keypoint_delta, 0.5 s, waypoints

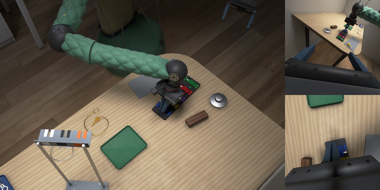R 40 1162 674, -24 94 -23, -72 -1 69, 3. L 392 1066 1073, -41 38 -83, -91 -15 38, 110. Camera 1963, -3 84 54, 100 4 0

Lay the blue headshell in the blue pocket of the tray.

R500512491497500501504500495 L500500500499499500499499500
